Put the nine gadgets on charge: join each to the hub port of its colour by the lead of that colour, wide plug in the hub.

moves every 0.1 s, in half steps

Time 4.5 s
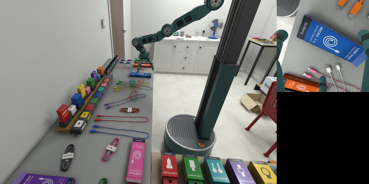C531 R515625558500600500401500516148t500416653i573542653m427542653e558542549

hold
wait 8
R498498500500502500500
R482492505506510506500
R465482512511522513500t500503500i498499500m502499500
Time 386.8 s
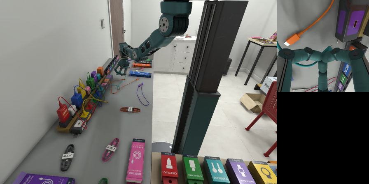C531 R460632545458589516426456552001t500491637i505503635m491505637e504570488

R489488475507418488500
R486486473509418487500
R482484473509418487500
R480484471511418487500
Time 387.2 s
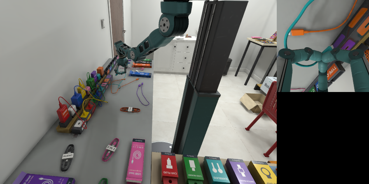C531 R457630539462592498408462499001t500491637i505503635m491505637e500569486

R476482473513418489500
R476482473515418489500
R472480474520420491500
R469480476522420493500
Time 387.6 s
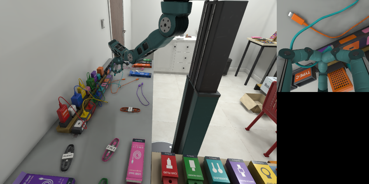C531 R452626534473596489422472444001t500491637i505503635m491505637e496573480

R467478476524420497500
R463476478528422498500
R459476478532424504500
R455476479537426510500
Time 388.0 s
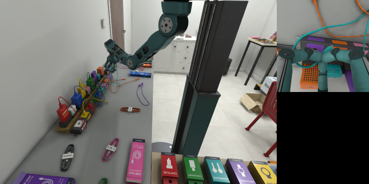C531 R445621530479598496464488407001t500491637i505503635m491505637e496579471

R451472477539430520500
R449470477542434530500
R446468475540442542500
R444468475537452552500
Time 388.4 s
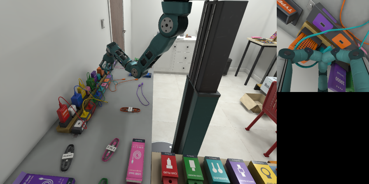C531 R433615525460591510510515402001t500491637i505503635m491505637e504590461

R444470475528464565500
R447478477518474571500
R459498484507486558500
R473518492502494536500
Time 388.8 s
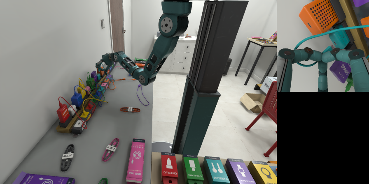C531 R422610521424564511517536408001t500491637i505503635m491505637e515596454

R486520497499498518500t500511492i489493491m513492488
R494510500t500509494i491495493m511494491
hold
hold
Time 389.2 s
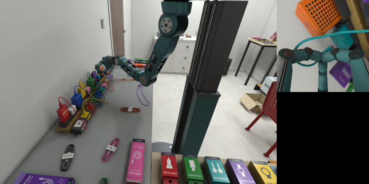C531 R420612520419557510515537408001t500491637i505503635m491505637e516597453

R500504498498500498500
R500510496496498496500
R498512496
R496510498
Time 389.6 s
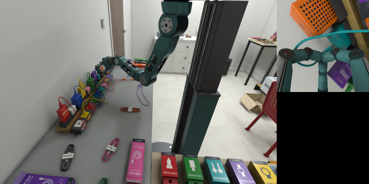C531 R420614520420559508517535408001t500491637i505503635m491505637e516597453

R496506498
R496506498
R496506498
R498506498
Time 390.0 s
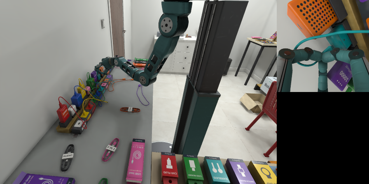C531 R419615519420559508517535408001t500491637i505503635m491505637e515597453

R498506498
R498508498t500510493i490494492m512493489
R498512498t500511492i488493491m514492488
R500514500t500513491i487492489m515491486
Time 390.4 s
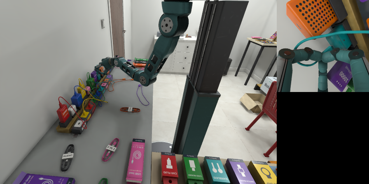C531 R419615519419558508516536408001t500491637i505503635m491505637e515597453

hold
hold
hold
R500516498t500518485i480489480m522487477
